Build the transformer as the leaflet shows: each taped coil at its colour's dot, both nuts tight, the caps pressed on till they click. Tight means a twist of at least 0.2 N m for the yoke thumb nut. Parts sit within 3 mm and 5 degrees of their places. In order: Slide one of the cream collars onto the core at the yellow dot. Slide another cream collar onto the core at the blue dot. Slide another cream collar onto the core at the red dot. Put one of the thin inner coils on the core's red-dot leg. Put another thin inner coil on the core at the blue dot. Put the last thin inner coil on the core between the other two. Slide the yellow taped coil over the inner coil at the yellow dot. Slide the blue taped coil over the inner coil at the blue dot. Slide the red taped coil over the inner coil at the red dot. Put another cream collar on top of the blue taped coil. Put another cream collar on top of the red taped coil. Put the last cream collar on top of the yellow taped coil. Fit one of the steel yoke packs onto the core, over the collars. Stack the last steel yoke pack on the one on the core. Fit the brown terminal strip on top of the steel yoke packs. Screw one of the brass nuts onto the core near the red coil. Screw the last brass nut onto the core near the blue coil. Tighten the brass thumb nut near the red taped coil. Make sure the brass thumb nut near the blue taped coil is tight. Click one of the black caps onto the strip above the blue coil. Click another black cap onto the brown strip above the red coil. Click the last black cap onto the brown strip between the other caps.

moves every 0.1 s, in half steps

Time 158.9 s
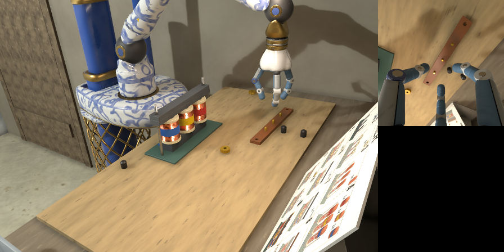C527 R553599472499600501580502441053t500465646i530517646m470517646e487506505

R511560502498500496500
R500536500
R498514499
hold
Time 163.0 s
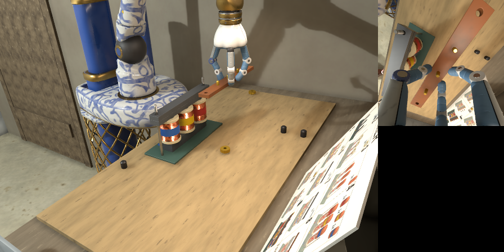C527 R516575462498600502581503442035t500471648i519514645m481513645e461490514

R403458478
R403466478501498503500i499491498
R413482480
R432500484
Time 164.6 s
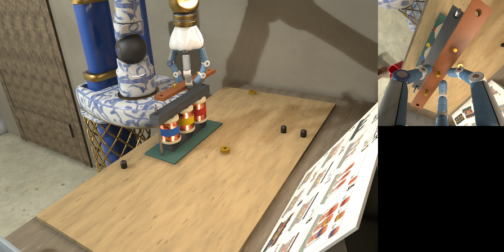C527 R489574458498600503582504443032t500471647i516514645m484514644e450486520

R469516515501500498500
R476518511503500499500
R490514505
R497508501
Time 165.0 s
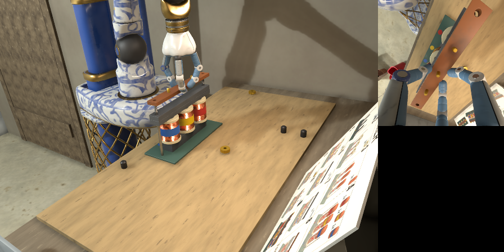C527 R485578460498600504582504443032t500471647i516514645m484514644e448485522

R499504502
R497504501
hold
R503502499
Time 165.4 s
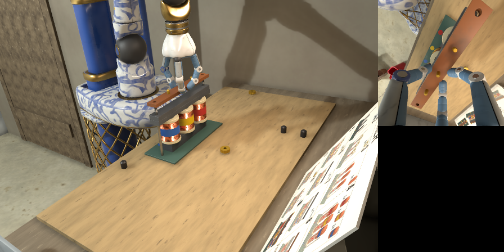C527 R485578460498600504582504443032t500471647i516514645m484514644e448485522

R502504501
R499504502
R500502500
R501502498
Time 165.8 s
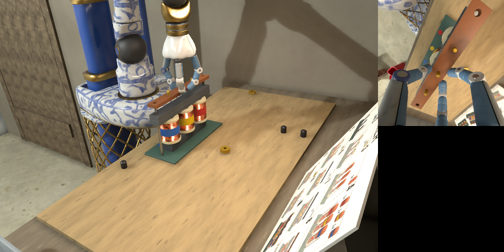C527 R485579460498600504582504443032t500471647i516514645m484514644e448485522

R501502498
R500502500
hold
hold
hold
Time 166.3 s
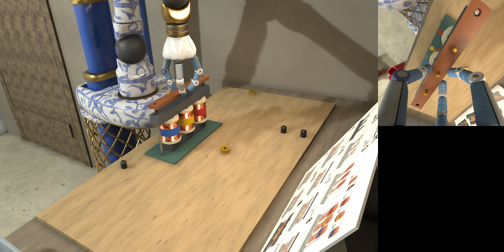C527 R485580460498600504582504443032t500471647i516514645m484514644e448485521

R500512500
R500524500
R500524500
R500518500
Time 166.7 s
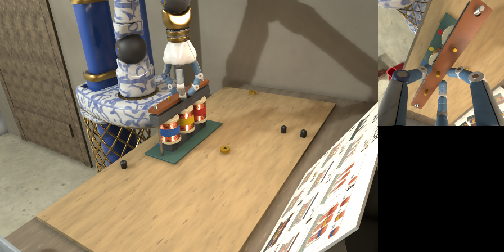C527 R485584460498600504582504443032t500471647i516514645m484514644e449486520

hold
R500508500
hold
hold
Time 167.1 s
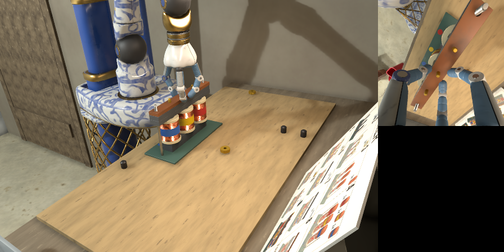C527 R485585460498600504582504443032t500471647i516514645m484514644e450486519

Rt500513496i496494498m504494498
Rt500508497i500496499m500496499
Rt500500498i508501501m492501501
Rt500495499i513504502m487504502
Rt500494499i514504502m486504502
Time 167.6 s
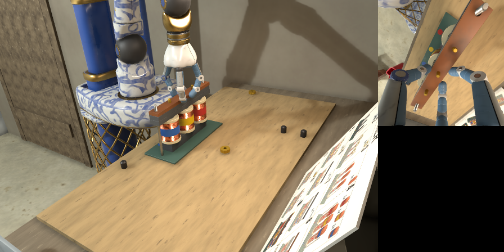C527 R485585460498600504582504443041t500469646i522516646m478516645e450486519

Rt500495500i511503501m489503502
Rt500498500i504501500m495501500
Rm499500500
Ri499499500
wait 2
R500498500
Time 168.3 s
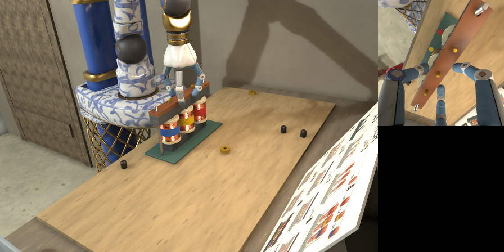C527 R485585460498600504582504443055t500464646i530517646m469518646e449486519

R500494500
R500476500
R502458501
R509456513500498500500
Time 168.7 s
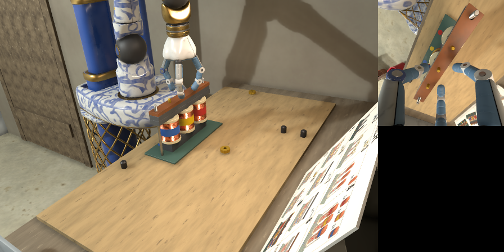C527 R486579460498600504582504443055t500465646i530517646m469518646e448485521

R520462525500494500500
R538472548500484500500
R552482571500474500500
R564492586500466500500
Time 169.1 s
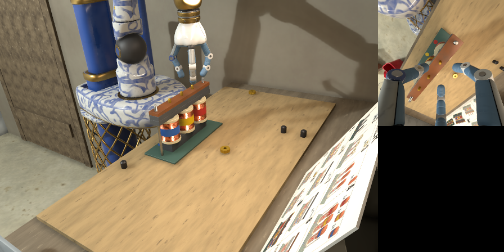C527 R494574472498600503590503456055t500464646i530517646m469518646e447484527

R569498589501464498500
R569506589501464498500
R568510591499464497500
R566514590499464497500
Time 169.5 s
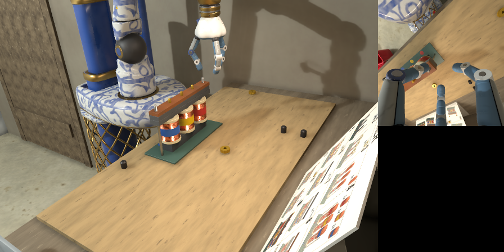C527 R509575491498600501598502481055t500465646i530517646m469518646e447484532

R566516590501464498500
R565520587501464498500
R567524588501462498500
R567528588501464498500
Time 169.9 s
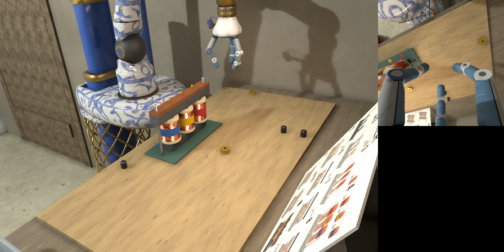C527 R523580510497600500600502508055t500465646i530517646m469518646e452484531

R566532585502464497500
R565536584502464497500
R561542582502464497500
R561550579501464498500
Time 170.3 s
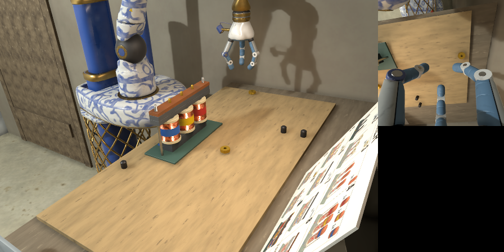C527 R537588528498600500594501535055t500465646i530517646m469518646e464488528

R558558576501464498500
R549568565502466497500
R537576553500468496500e565536487
R523574531500478496500e554532487
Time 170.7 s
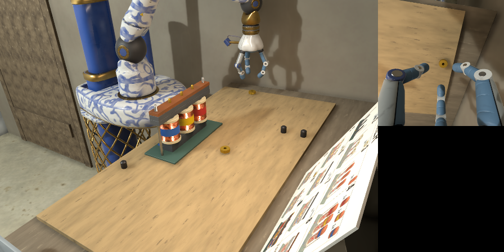C527 R546603541499600500583501556055t500465646i530517646m469518646e480495526

R511562512501490498500
R504538500
R501516498
hold
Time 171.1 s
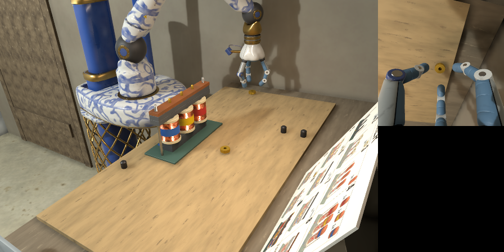C527 R547610541499600500582501558055t500465646i530517646m469518646e485498524

hold
R500500500
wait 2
R502522497t500502500i498499500m502499500
R503542492t500504500i496498500m504498500
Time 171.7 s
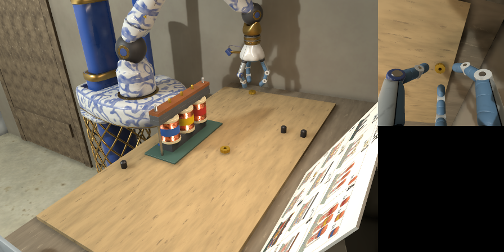C527 R548611541500600500582500558054t500465646i530517646m470518646e486499524

R503546492t500504500i496498500m504498500
R500534496t500504500i496498500m504498500
R500518500i497498499m503498499
Rt500506499i493496498m507495498
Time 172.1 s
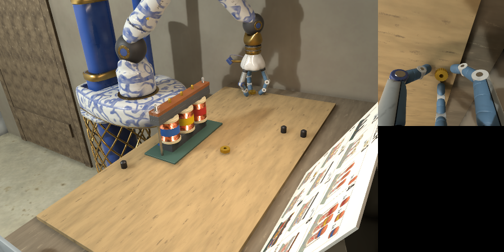C527 R548618540499600500582500558045t500470646i526515646m474515646e490502524

Rt500508497i489494496m511494496
Rt500508498i490494497m510494497
Rt500499501i502501502m498501502
Rt500499502m494504503
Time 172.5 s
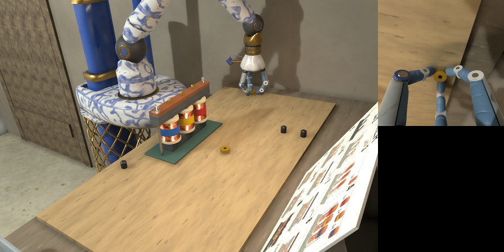C527 R548619540499600500582500558026t500477644i517510644m482510644e490502524

Rt500500502
Rt500502501
Rt500503501m498501501
Rt500504501m498501501
hold
Rt500506499
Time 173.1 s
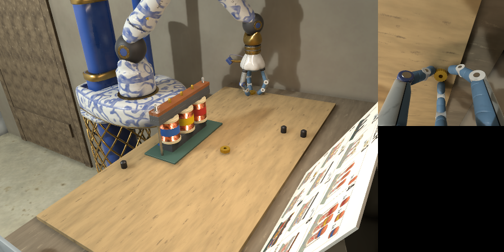C527 R548618540499600500582501558033t500479647i522513646m476514646e490502524

Rt500506499
Rt500506499
Rt500504500
Rt500504500
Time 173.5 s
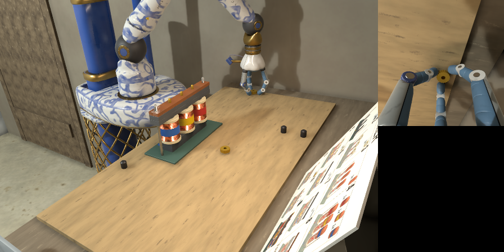C527 R548618540500600500582500558029t500485646i522512646m476513646e490502524

Rt500504500
Rt500504500
Rt500504500
Rt500504500
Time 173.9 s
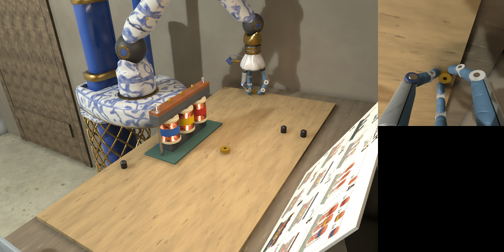C527 R548618540500600500582500558026t500489646i522512646m476513646e490502524

Rt500505500
Rt500505500
Rt500501500i499500500m501500500
Rt500506496i490494496m510494496
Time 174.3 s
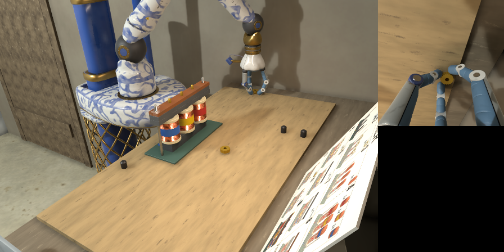C527 R548618540499600500582500558023t500494647i522512646m476513646e490502524

Rt500513492i481489491m519489491
Rt500517489i477487487m523487488
R500498500i482491490
R500486500t500509494i486492492m512493493
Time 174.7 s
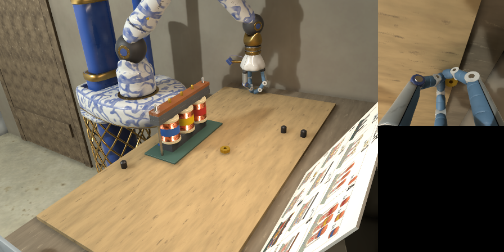C527 R548619540499600500582500558002t500503641i510506642m490506641e490502524

R500472500500498500500t500492506i506504505m493505506
R498476499t500493506i504502505m495503506
Ri502502503m497502504
Ri498499501m502499501
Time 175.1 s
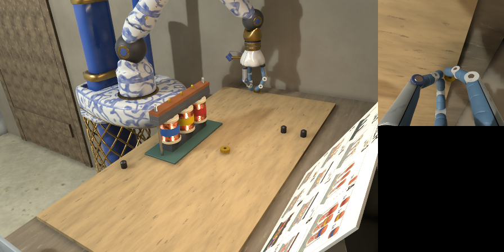C527 R548615540500600500581500559009t500496647i514508646m485508646e488501524

R500500500t500496500i496498500m505498500
R502488501t500487499i502501500m499501500
R503476502t500482500i508505500m493504500
R505476503500476500500t500480500i513508500m488507500
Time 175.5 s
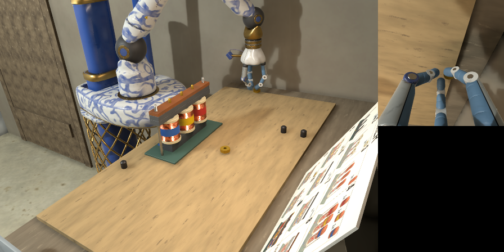C527 R548612540500600500581500559017t500484646i515508646m485509646e487500524

R507488504500444500500m490506500
R509496504500418500500
R509498504500402500500
R507498504500398500500
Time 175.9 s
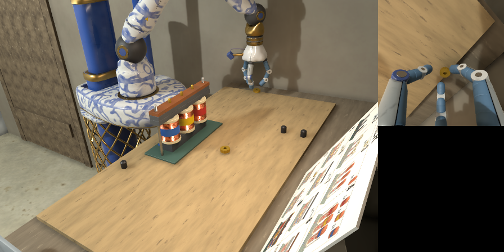C527 R550611541499600500548500588041t500472646i524514646m476514646e488501520

R507498504501396498500
R507498504501396498500
R505498503500396500500
R510496506500414500500
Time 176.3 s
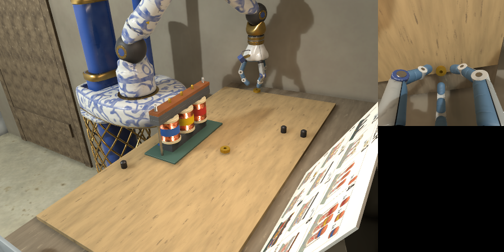C527 R551610542500600500464500593042t500471646i525515646m475515646e489504514

R513496509500436500500
R513496509500464500500
hold
hold
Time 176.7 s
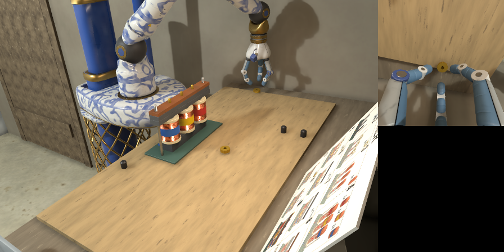C527 R554610544500600500437500578042t500471646i525515646m475515646e491507512

R500500500
hold
hold
R497522501
R496542502
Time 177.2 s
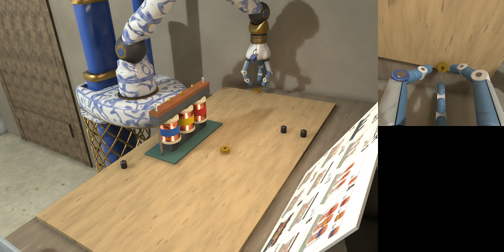C527 R554610544500600500438500578042t500471646i525515646m475515646e492508512

R496544502
R497534501
R498518499
R500506500
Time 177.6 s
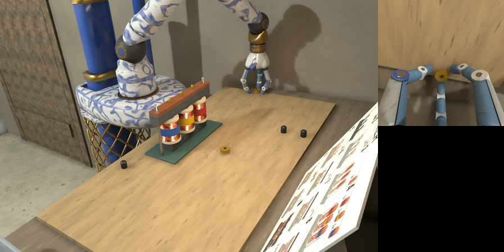C527 R553618544500600500438500578041t500472646i525515646m475515646e495510512

hold
hold
Rt500504500i497498500m504498500
hold
Rt500504500m504498500
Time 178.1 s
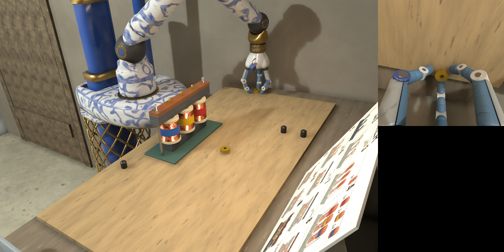C527 R553618544500600500438500578036t500474646i523514646m478513646e495510512

Rt500504500i497498500m504498500
Rt500504500i497498500m504498500
Rt500505500i497498500m504498500
Rt500505500i497498500m504497500
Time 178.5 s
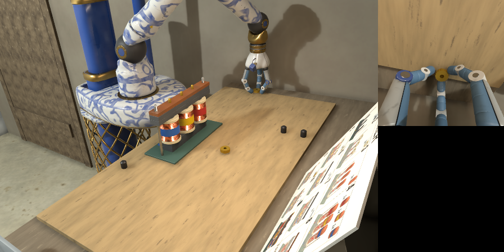C527 R553618544500600499438500578028t500478647i520512646m482511646e495510512

Rt500505500i497498500m504497500
Rt500505500i497498500m500499500
Rt500501500i499500500m501499500
Rt500508496i491494495m511494494
Rt500514493i482489490m520489489
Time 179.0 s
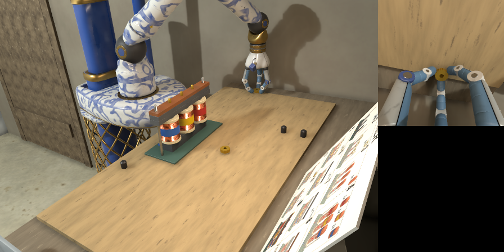C527 R553618544500600499438501578025t500480647i519511647m483510647e495510512

Rt500519490i477487486m524486484
Rm522487486
R500496500
R500482500t500517491
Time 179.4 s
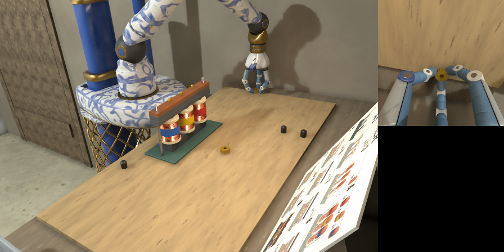C527 R553618544500600500438500578021t500482646i518509646m486509646e495510512

R496460495m521486486
R489436488500502500500
R479420477500506500500
R469416463500510500500
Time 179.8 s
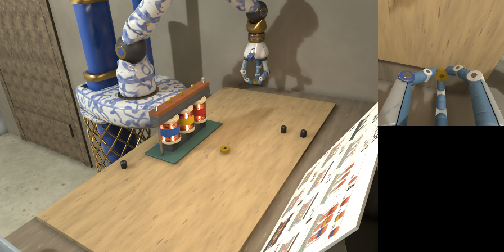C527 R551606541500600500439500579021t500482646i518509646m486509646e487504512

R459422452502512501500
R450426444502512501500
R445432441501512503500
R443438437499512502500i477489487
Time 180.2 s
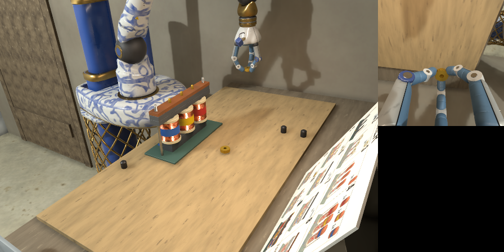C527 R541591530501600500447500585021t500482646i518509646m486509646e470493512

R441442433499512502500
R437446431501512503500
R436452430501512503500
R437456428499512502500
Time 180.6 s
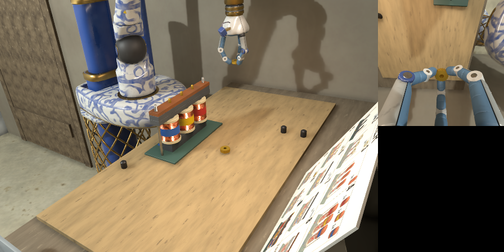C527 R528579516501600500454500589021t500482645i518510646m486509646e453486522

R433458426499512502500
R432462425501512503500
R430470424501512503500
R431476422499512502500
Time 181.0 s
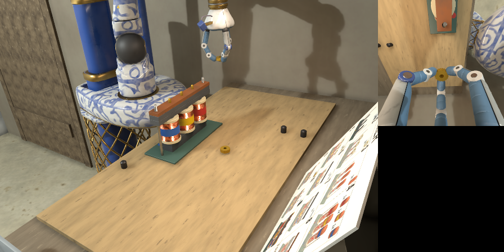C527 R514572501500600500462500593021t500482645i518510646m486509646e446483538

R435486427499510502500
R445500438499508502500
R462516459499506502500
R480528480
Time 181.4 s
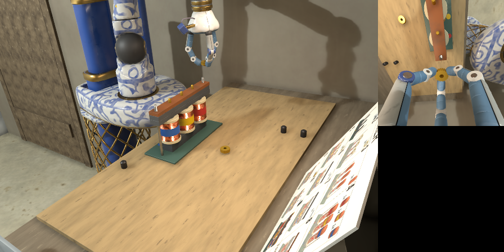C527 R503572489500600500468500595021t500482645i518510646m486509646e445483540

R493528493
R497518498
hold
R500500500
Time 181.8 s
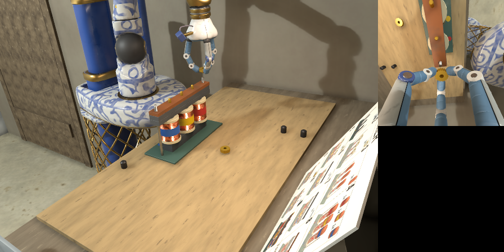C527 R502576488500600500468500595021t500482645i518510646m486509646e445483538

hold
hold
R499502497i476489487
R499504494
R495506492
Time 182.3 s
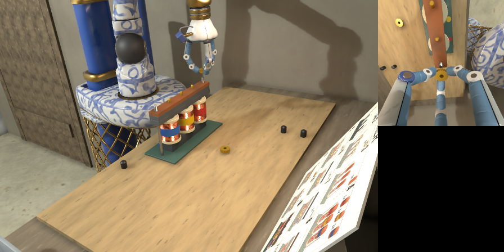C527 R501576487500600500468500595021t500482646i517510646m485508646e445483537

R495506492
R497508493
R497510493
R496510495t500517492i478486486m523489486
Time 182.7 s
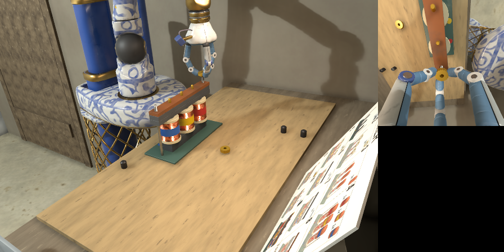C527 R501578485500600500468500595019t500482645i515515646m486504645e445483536

R497510498t500511495i486488491m516496492
R500510500i488483491m512499495
R500510500i488482491
R500498500t500514494i484481489m513497494
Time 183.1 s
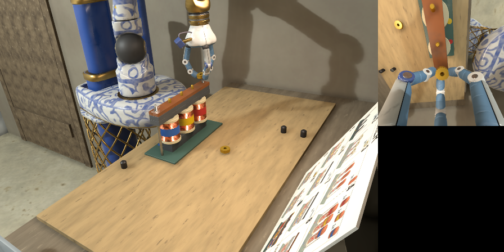C527 R500579485500600500468500595019t500481646i518513646m489505644e445483535

Rt500515493i482481487m513497494
R500500500
hold
Ri481482487
hold
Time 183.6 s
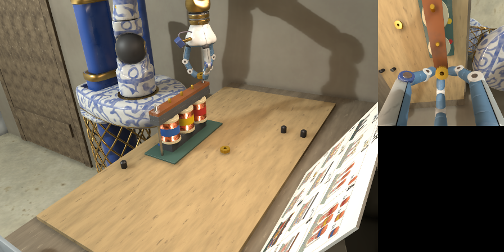C527 R500579485500600500468500595019t500481646i518512646m489505644e445483535

R500498500t501516492i481480486m513498494
R502490501
R503484502t501517491i481480486
R507484507
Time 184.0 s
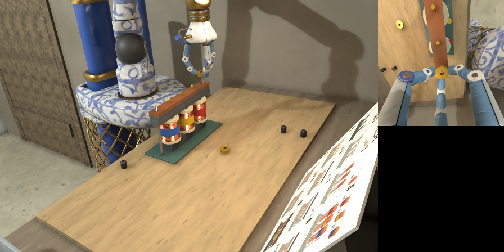C527 R501577486500600500468500595019t500481646i520511646m491506644e445483536

R510490511t501518491i479480485m512496494
R506494509t501518491i478480484
R504496505t501518491i477480484
Rt501518491
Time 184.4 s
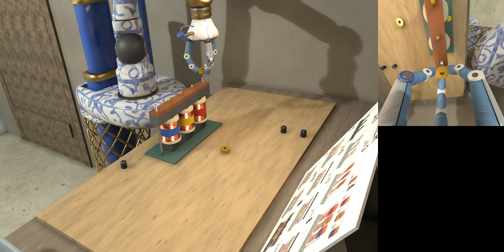C527 R502576487500600500468500595019t500481646i521511646m491506644e445483537

hold
hold
R502482501t501518491i476480483m510496495
R507468507t501518490m509496495
R522470526502498501500t501518490
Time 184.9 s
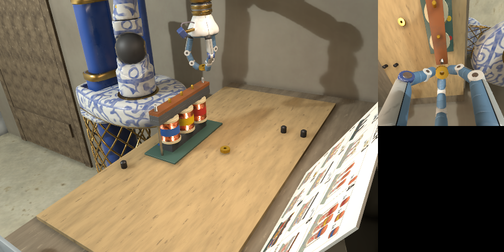C527 R503572488500600499468500595019t500481646i521511646m491506644e445483539

R539482547503496499500t501518491m509496496
R557500563501492498500t501518491m509497496
R567514577500488500500t501518491
R571524581500488500500t502518491m508497496
